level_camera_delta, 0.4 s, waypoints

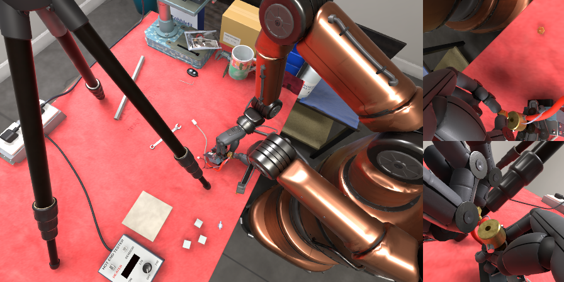R 81 651 227, -12 79 -60, -95 -28 -17, 0, tips 12 45 101, 17 32 101, 4 30 97, -8 37 47. L 118 598 219, -57 70 43, -78 -63 -1, 2, tips 15 -26 91, 16 -43 92, 6 -38 53, -8 -36 47. Camera 1466, 6 91 41, 100 -6 0

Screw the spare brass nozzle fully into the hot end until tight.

R500500500500500500500t505520488i491482486m500496498r500499500 L498502502501500500498t501490494i503511492m500500500r500500501
